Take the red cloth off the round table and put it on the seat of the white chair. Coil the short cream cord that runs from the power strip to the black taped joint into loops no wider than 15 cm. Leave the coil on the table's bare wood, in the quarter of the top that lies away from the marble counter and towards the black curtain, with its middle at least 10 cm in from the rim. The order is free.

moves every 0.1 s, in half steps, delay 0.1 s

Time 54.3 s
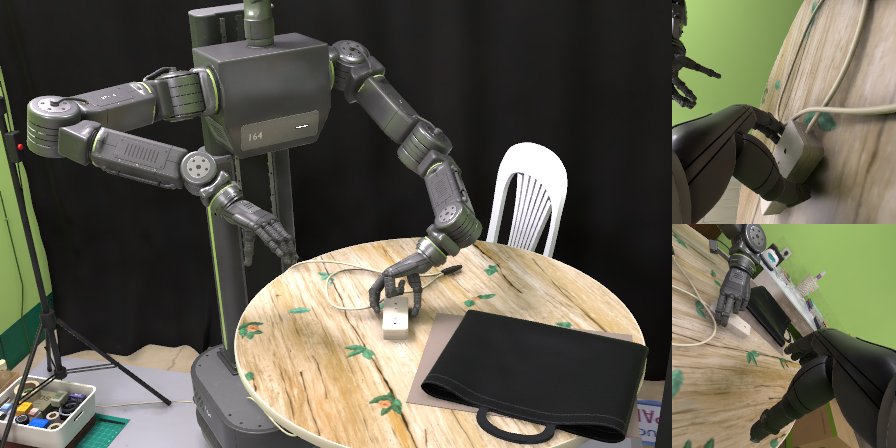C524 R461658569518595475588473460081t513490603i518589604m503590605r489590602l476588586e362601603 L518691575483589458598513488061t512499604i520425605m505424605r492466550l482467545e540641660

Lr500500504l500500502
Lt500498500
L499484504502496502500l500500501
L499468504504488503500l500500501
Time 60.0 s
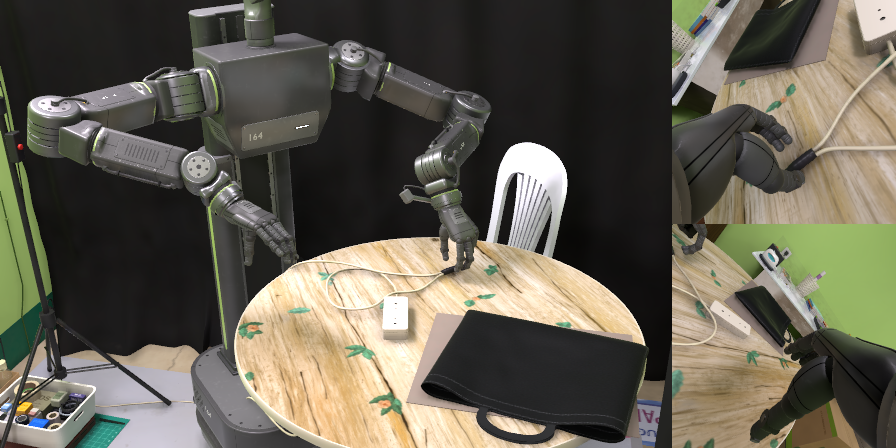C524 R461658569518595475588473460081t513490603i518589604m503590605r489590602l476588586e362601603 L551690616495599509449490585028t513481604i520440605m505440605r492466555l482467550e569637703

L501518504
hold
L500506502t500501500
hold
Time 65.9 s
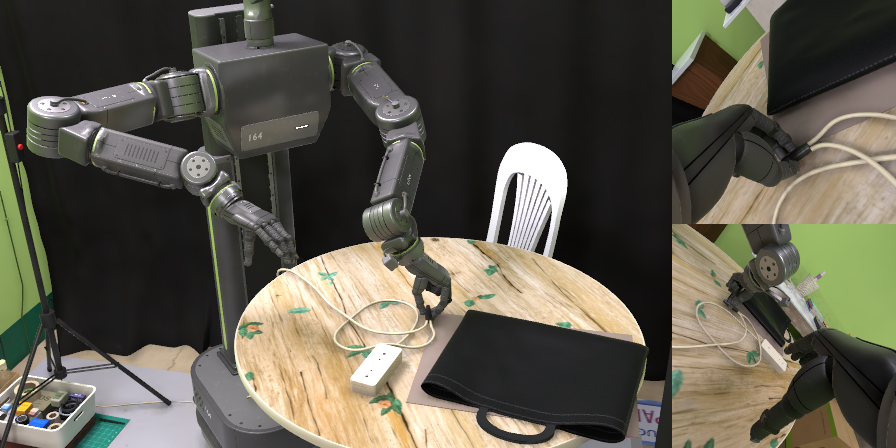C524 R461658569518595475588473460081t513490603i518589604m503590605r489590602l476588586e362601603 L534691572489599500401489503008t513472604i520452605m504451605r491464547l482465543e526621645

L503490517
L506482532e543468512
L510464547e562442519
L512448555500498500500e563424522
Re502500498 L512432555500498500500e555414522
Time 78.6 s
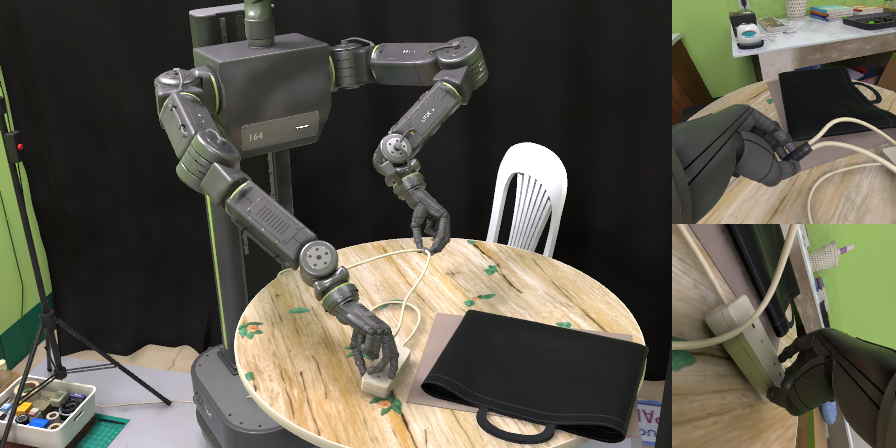C524 R504688520494587451590483459018t514525603i519572606m505539598r491536547l481535543e433619592 L534664585479581446403491524008t514472604i520452605m506451605r491464547l482465543e561597670

hold
Rt505530486i499466491m500501501
hold
hold
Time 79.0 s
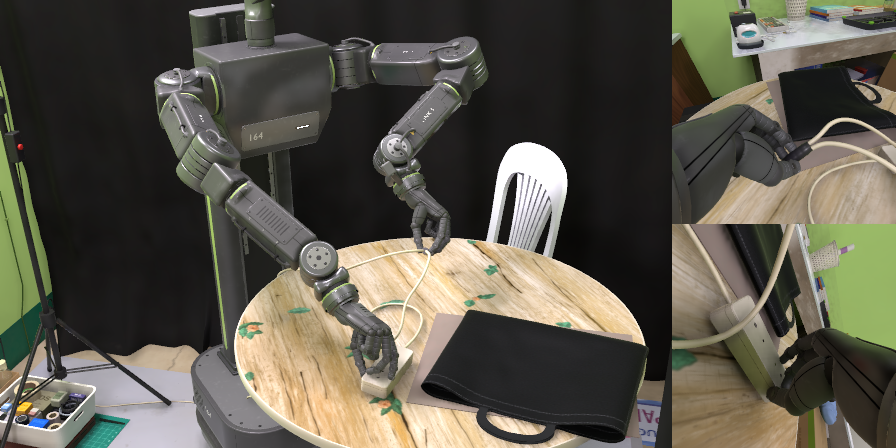C524 R504687520494587451590483459018t514525603i521572606m505540599r491536547l481535543e433619592 L534664585479581446403491524008t514472604i520452605m506451605r491464547l482465543e561597670

hold
hold
Rt505529487
Rt504529487m500503502
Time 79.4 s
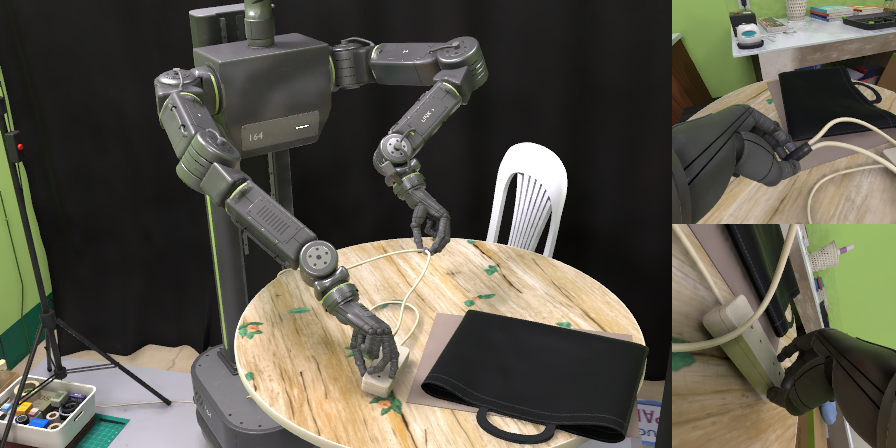C524 R504687520494587451590483459018t514525603i522571606m505540599r491536547l481535543e433619592 L534664585479581446403491524008t514472604i520452605m506451605r491464547l482465543e561597670

Rt505528487m500501500
Rt505529487i495468491m500503501
R494500509 L501500504502502498500
R491500517500498502500t505530486i495467491m500501501e489490496 L504502509507506497500
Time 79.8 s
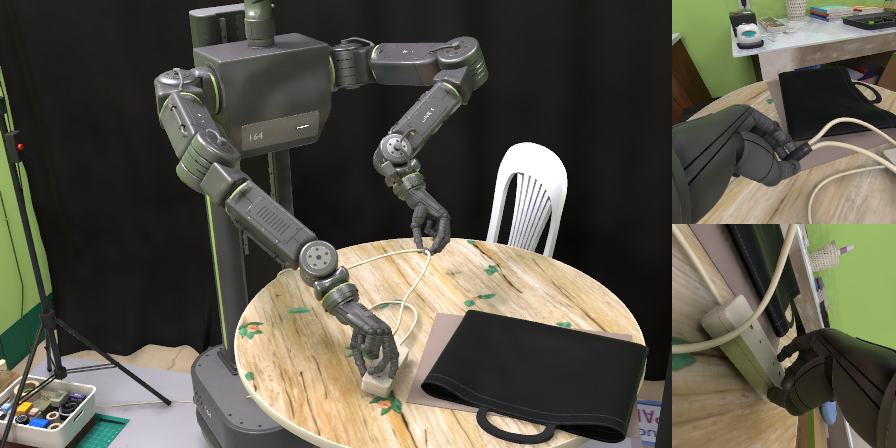C524 R504688521494587451590483459019t513525603i522572606m505542599r491536547l481535543e433619592 L534665586479582446403491524008t514472604i520452605m506451605r491464547l482465543e561597670

R486500532502498502500 L509506518515512497500t502479492
R479498549501496504500 L514510525523516494500
R476498565501494504500m500499500 L517514530532520492500
R472496576501492504500 L517518530537524488500
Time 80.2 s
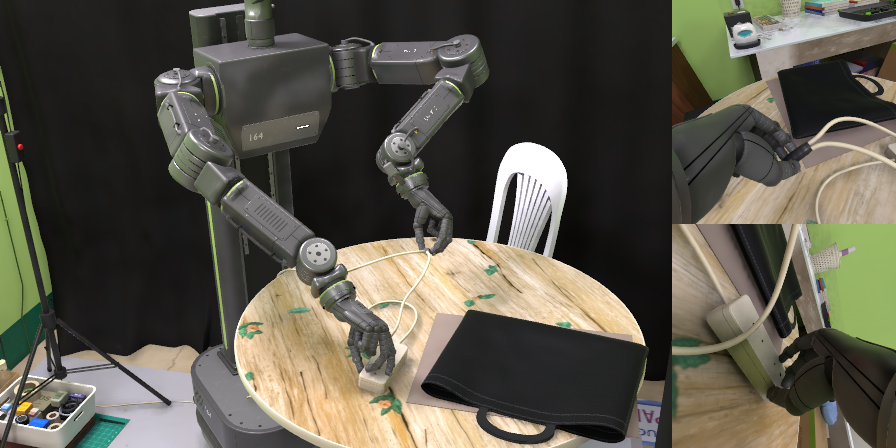C524 R502688525494587451591484461019t514525603i520572606m505542600r491536547l481535543e426616590 L536666588478586455405491529008t513472604i520452605m506451605r491464547l482465543e562595672

R471496582503492505500 L515520529537526488500
R472496586503490507500 L511522526535528488500
R476496589503490507500 L506524523531528487500e490486490
R479496592503488507500 L503524519527528487500
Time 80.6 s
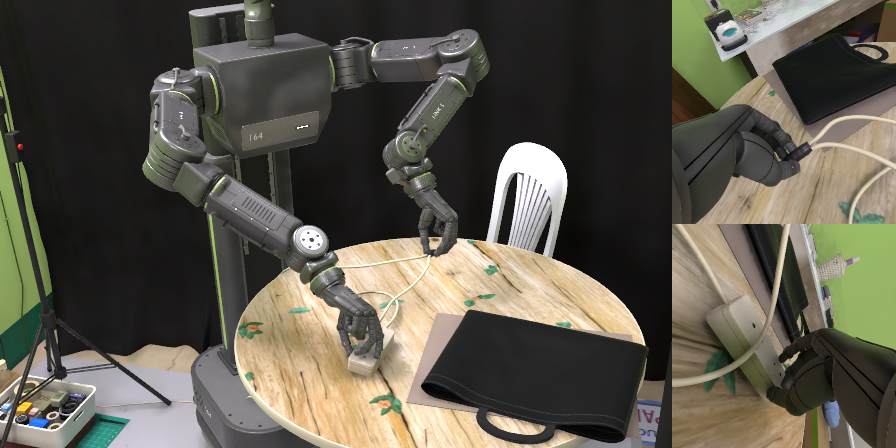C524 R497687540494587452593488466019t514525603i520572606m505541599r491536547l481535543e416614588 L538671594479596479410490543008t513472604i520452605m506451605r491464547l482465543e562593672

R483496592503486505500 L493524515523528488500
R485496595503486507500 L486526510518530489500
R491498596503484505500t503529487m500501500 L480526507514528490500
R492500598501484504500 L477528502512528492500
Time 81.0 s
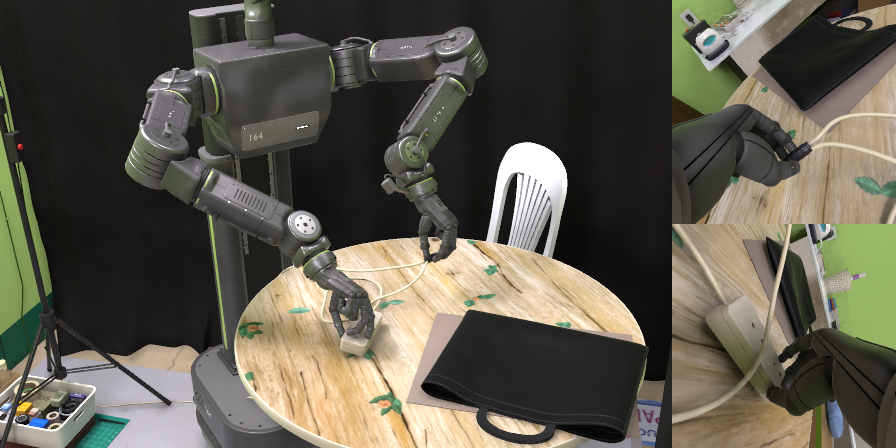C524 R495687553495588452595490472019t514525603i520572606m505541599r491536547l481535543e410612587 L537674596483598492417490554008t513472604i520452605m506451605r491464547l482465543e560593669

R495500595502484502500 L474526499509526494500e493524484
R496500591502484502500t504530486i497464490 L472524497505524497500e498532489
R497498581500486502500 L472522497503522496500e498528491
R497500571500486500500 L476518498502520498500e496520491
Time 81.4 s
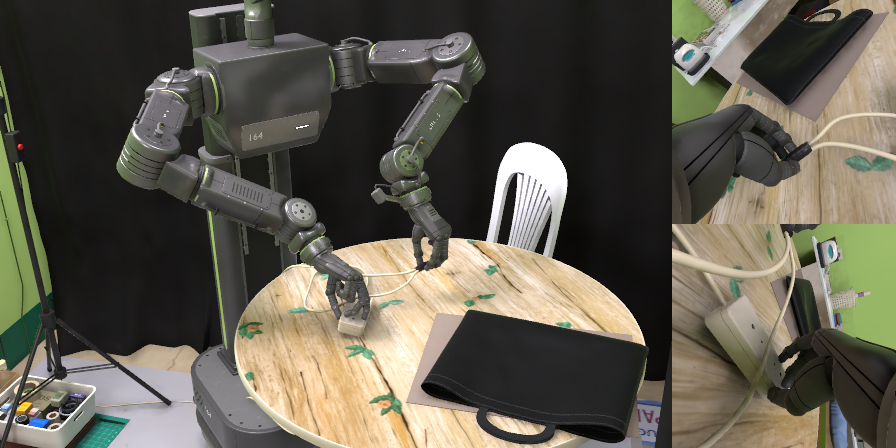C524 R494687568498588452598492480019t513525603i521571606m505542599r491536547l481535543e407612587 L533679596486599499425490565008t513472604i520452605m506451605r491464547l482465543e559596667

R497500558500488500500i496467491m500499500 L480516498502516498500
R500498547 L484510497500512500500
R500498533t505529487 L488508498500508500500
R501498518500498500500t504532484i498467492m500498499
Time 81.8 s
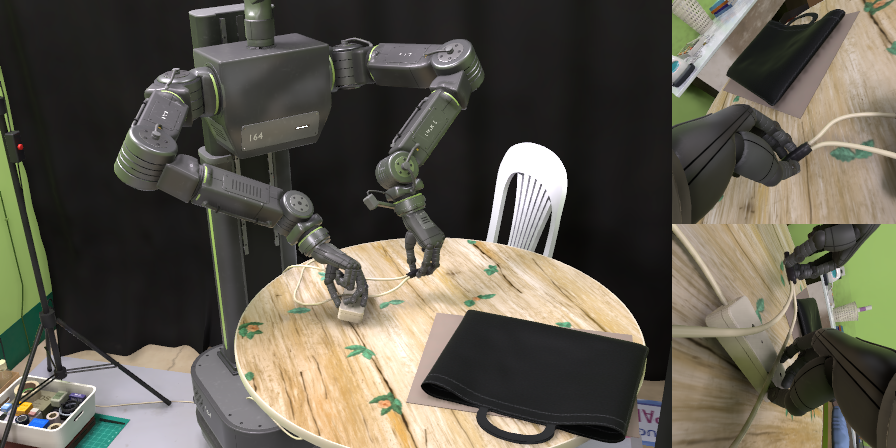C524 R494687578501588452599492486019t513525603i519572606m504541599r491536547l481535543e406613587 L530682595487599502432490572008t513472604i520452605m506451605r491464547l482465543e558598666

hold
hold
hold
hold
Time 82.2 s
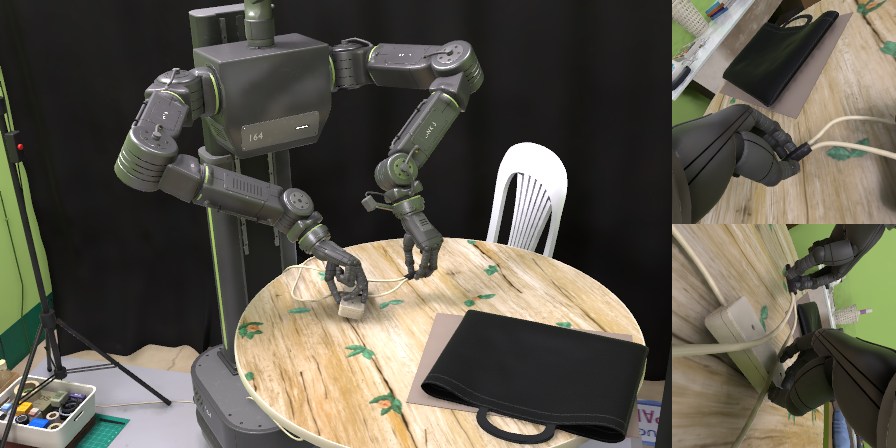C524 R494687579501588452599492487018t512525603i520572606m505540598r491536547l481535543e406613587 L530682595487599502432490573008t513472604i520452605m506451605r491464547l482465543e558598666

hold
R500500500
hold
L500498502
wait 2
Rt505528488i498470494m500503502r500500501l500500501
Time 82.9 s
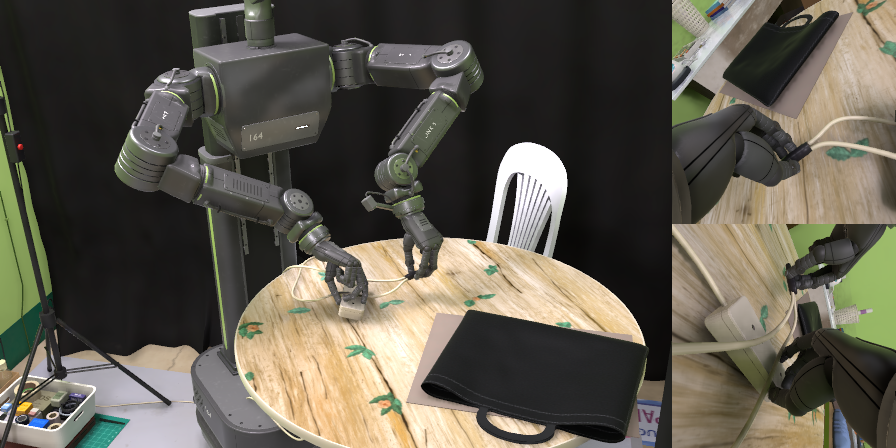C524 R494687579501588452599492487018t512525603i520572606m505540598r491536547l481535543e406613587 L530682595486599502432489573008t513472604i520452605m506451605r491464547l482465543e558598666

Rt502510497i499483498m501516506r500500502l501500502
Rt501485502i499500500m501531508r500497505l501498506
Rt501475501i499508499m501532506r500498507l501499504
Rt501473500i499511499m500525501
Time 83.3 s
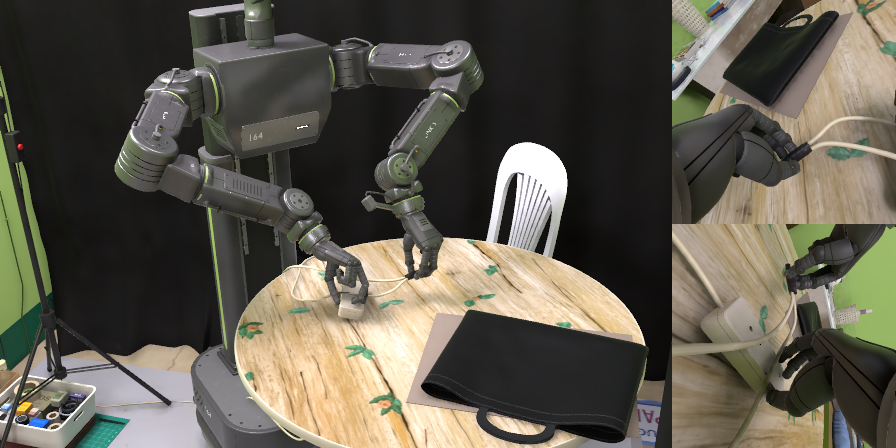C524 R494687579501588452599492487044t513513605i520572606m506568606r492534552l482533547e406613587 L530682595487599502432490573008t513472604i520452605m506451605r491464547l482465543e558598666

Rt500484499i499511499m500512499r500500504l500500501
Rt500495500i499507499l500500501
Ri500502500l500500501
Rt500501500i500498500l500500501
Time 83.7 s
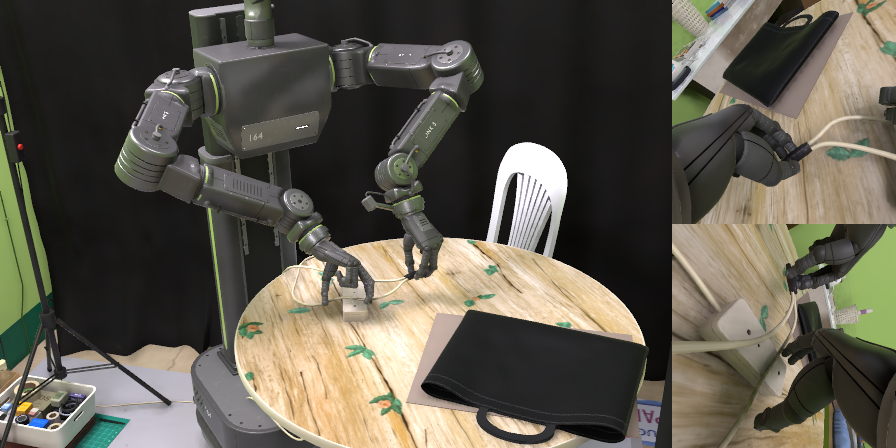C524 R494687579501588452599492487070t513498605i520582605m505580605r492534556l482533549e406613587 L530682595487599502432489573008t513472604i520452605m506451605r491464547l482465543e558598666

hold
Ri500498500
Rl501500501
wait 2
R498492502
R496480499
R494460497
R491440494e488450498
